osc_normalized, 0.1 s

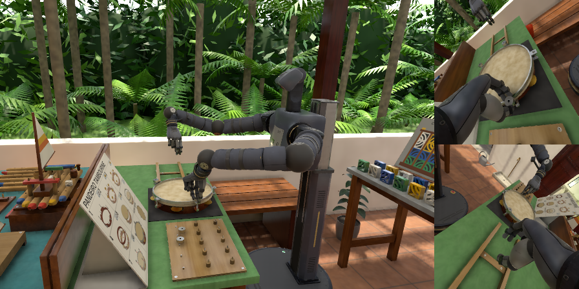R 596 -225 128, 0 0 -100, -20 98 0, 38, tips 15 20 124, 24 73 125, 6 73 125, -10 40 66, -22 39 59. L 533 245 71, 1 1 -100, -33 94 0, 16, tips 15 -31 124, 24 -63 125, 6 -61 125, -10 -43 56, -22 -42 51. Base. Camera 652 1300 581, -17 -95 -26, -99 17 4

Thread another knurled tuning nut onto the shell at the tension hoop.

[0.000, 0.000, 0.000, 0.000, 0.000, 0.000, 0.20, 0.000, 0.000, 0.000, 0.000, 0.000, 0.000, 0.000, 0.000, 0.000, 0.000, 0.000, 0.000, 0.000, 0.000, 0.000, 0.000, 0.000, 0.000, 0.001, -0.003, -0.312, 0.98, 0.000, 0.000, 0.000, 0.000, 0.000, 0.000, 0.000, 0.000, 0.000, 0.000, 0.000, 0.000, 0.000, 0.000, 0.000, 0.000, 0.000, 0.000]
